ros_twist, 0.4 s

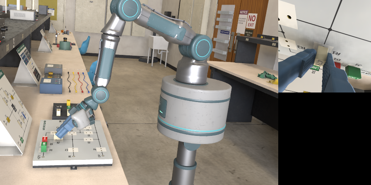R 636 175 59, 65 9 -76, -11 99 2, 19. Base. Camera 498 1468 597, -14 -96 -24, -99 12 9

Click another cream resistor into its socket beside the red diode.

twist: {linear: {x: 0.002, y: 0.000, z: -0.005}, angular: {x: 0.00, y: 0.00, z: 0.00}}
gripper: {position: 0.000}
cmd_vel: {linear: {x: 0.000, y: 0.000}, angular: {z: 0.000}}
